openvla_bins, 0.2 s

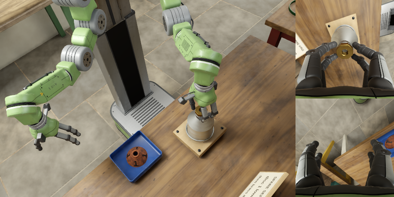R -342 163 910, 14 56 81, 99 -16 -6, 126, tips 18 -74 147, 18 74 147, -18 74 147, -18 -74 147. L 197 44 867, 14 57 81, -41 -71 57, 37, tips 18 26 146, 18 -27 146, -18 -27 146, -18 27 146. Base. Camera 943, -14 -57 -81

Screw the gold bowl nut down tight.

128 128 128 128 128 128 255 128 128 128 128 128 128 128 128 128 128 128 128 127 128 128 128 125 124 63 128 126 128 128 130 128 128 130 128 128 126 128 128 128 128
